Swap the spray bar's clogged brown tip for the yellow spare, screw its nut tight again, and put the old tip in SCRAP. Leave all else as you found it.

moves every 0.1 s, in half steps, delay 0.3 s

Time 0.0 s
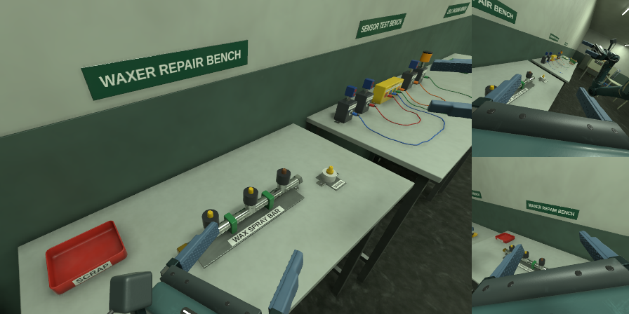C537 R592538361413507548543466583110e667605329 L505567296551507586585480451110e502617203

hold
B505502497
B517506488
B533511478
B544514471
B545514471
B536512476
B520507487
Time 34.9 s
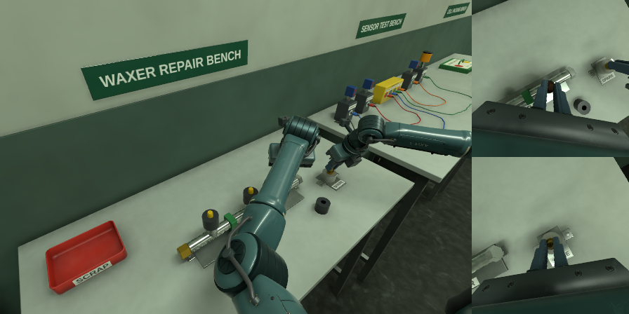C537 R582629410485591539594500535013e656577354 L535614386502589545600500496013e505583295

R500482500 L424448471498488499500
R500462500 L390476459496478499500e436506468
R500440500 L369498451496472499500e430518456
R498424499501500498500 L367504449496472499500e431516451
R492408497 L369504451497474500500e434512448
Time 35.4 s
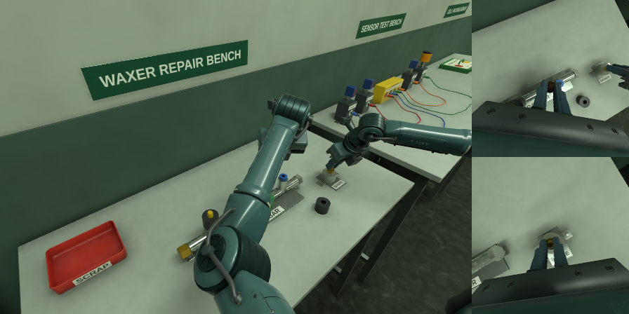C537 R582625410485591539594500535013e657576354 L520600381498589545600500504013e494579292

R484404488500498500500 L369504451497474500500e439510448
R461422469500488500500 L369502451497474500500
R437448451498480499500 L367504449497472500500
R420474437498476499500 L367504449500472500500
R415490434500476500500 L369504451500474500500
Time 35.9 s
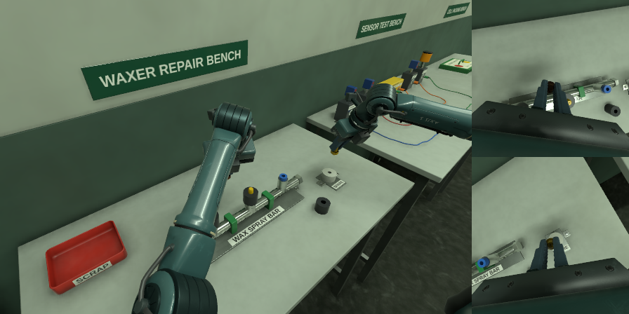C537 R578603407484591539593500538013e655569357 L486601368488591541596500528013e478582278

R415500431500476500500 L369502451500474503500
R413500432499476502500 L369502451500474503500e469496458
R413502432499476502500 L367502449502472501500
R417506438500476500500 L367506449502472501500
R434518458500484500500 L369510451502472504500
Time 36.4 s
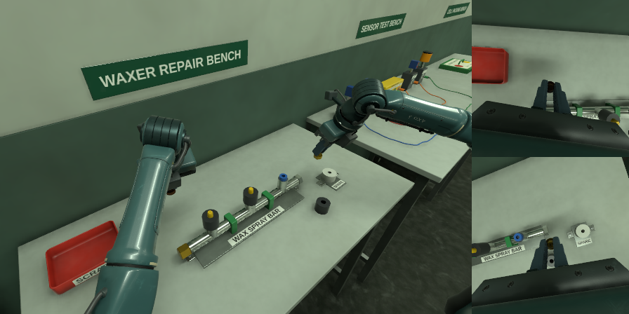C537 R556600390476591534582500557013e641570360 L451602355478590537587500550013e467581265

R452530483500492503500 L373520454503472502500
R474532500500496503500 L388538458503478502500
R488522506500498500500 L406552465503484502500
R495512506 L427562471500490503500
R498508503 L445560480502492501500
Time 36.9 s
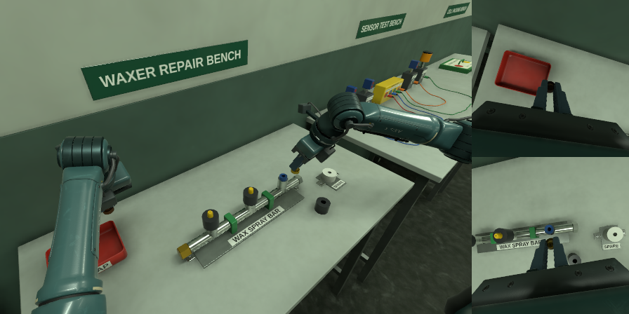C537 R541604381472591531575500566013e630572361 L421605344470590533573500568013e462579259

L464546487502494501500
R500502500 L481528492502496501500
L490514497
L494508498499498502500
hold
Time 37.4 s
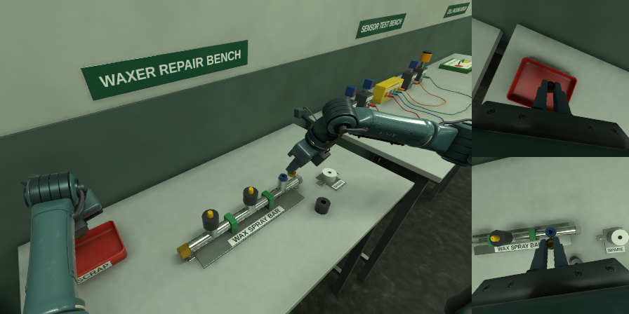C537 R540607383472591531574500567013e628574361 L405619337466589531567500574013e461581256

L500500500
hold
hold
R489504511 L505522491
R479510524 L509544485
R478512526 L508562483
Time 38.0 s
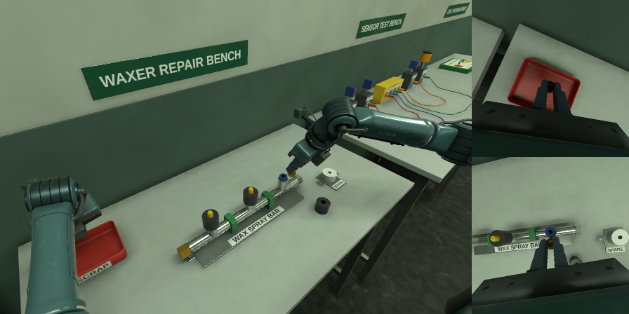C537 R540607383472591531574500567013e628574361 L404621337465589530567501575013e462581257

R484512518 L504560488501500498500
R493512509 L502546494
R496512505 L501528498500500500523
R499510502 L502514501
R500510500
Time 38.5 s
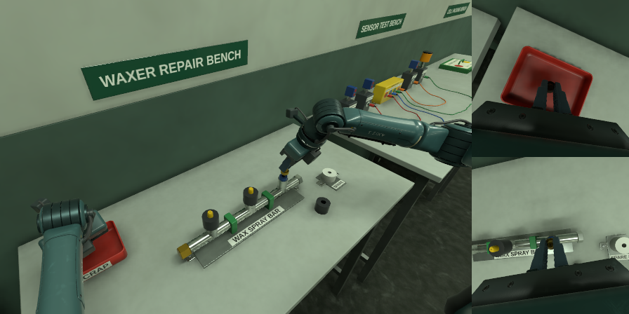C537 R536610387472591531574500567013e624574361 L406633334466589531567500575013e462586253

R500510500
R500510500
hold
hold
hold
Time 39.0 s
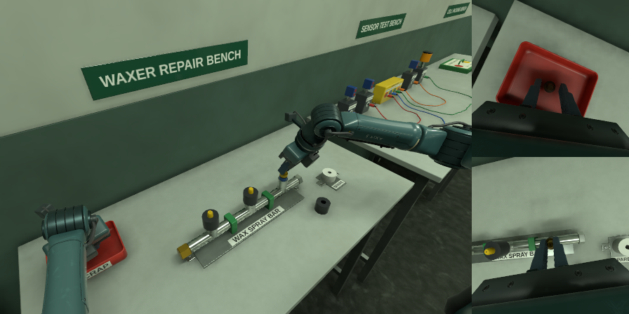C537 R536613388472591531574500567013e624576361 L406635334466589530567500575036e463587253

R500502500500500500523 L502482497
L505462494
R500502500500498500500 L510438490500498500500e491492483
R501496498 L515424487
R505478496 L523418480
R509458495500500500524 L528416477
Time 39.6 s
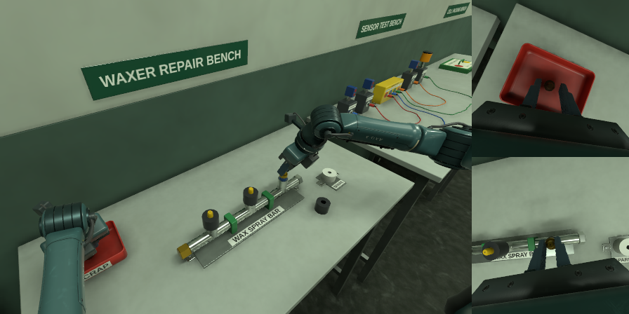C537 R536613388472591531574500567022e624576360 L406631334465589531567500575036e462587251

R521458489502486491500 L533424470
R535472484502468481500 L533432470
R548486481500452474500 L528448474
R553494481498444473500 L521464483
R556500480498442473500 L512482491
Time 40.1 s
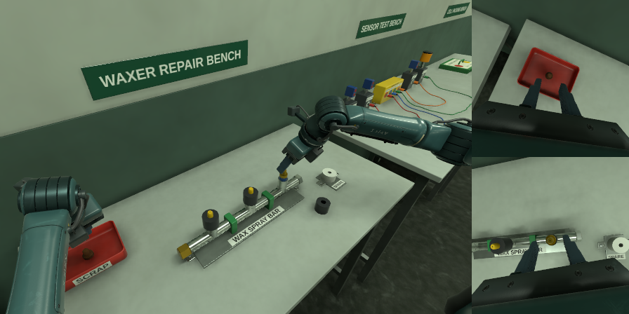C537 R538607386473591530571498570053e626573361 L412611328465589530566500575036e458583244

R556500480497442475500
R554502479494440475500
R552504479493440477500
R545508482492440478500
R541516484490440480500
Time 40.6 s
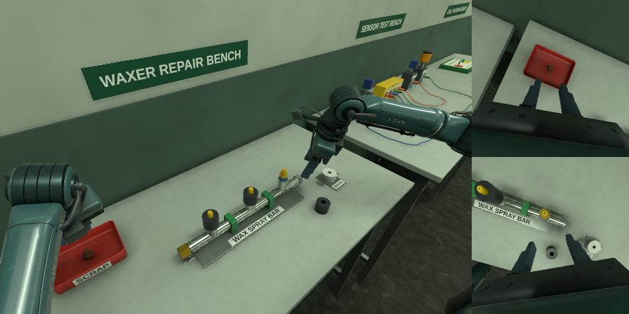C537 R553605380484597517524487596060e635568362 L417603324465589530566500575036e456581241

R539540485489446484500
R535564487491456488500
R522576492493468492500
R508570496495476494500
R500552497497484498500
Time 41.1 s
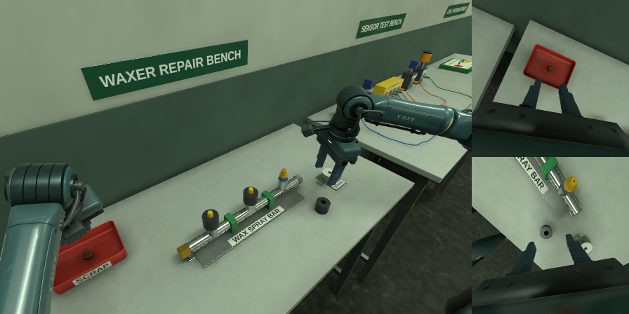C537 R564611375496600504472495596060e640569361 L417603324465589530566500575036e456581241

R498532499498492499500
R503518500498496499500
R500508500
R500504500
hold
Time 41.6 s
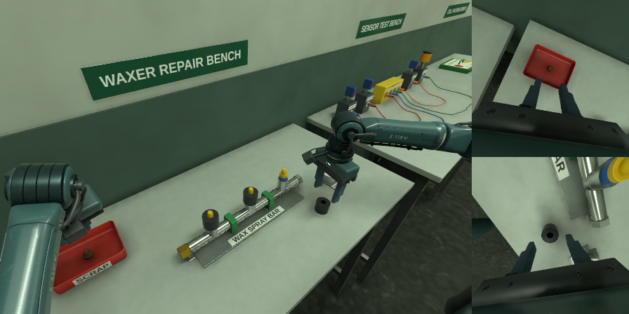C537 R566625375500600500456500590060e639573360 L417603324465589530566500575036e456581241

hold
hold
R498522499500500500494
R498546499e500510497
R500560497
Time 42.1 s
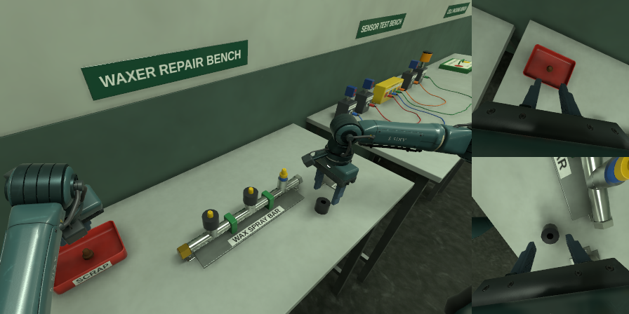C537 R566626375500600500456500590060e639574360 L417603324465589530566500575036e456581241

R498554499
R498540499
R500524500500500500460
R500510500500500500460
R500502500500498500460
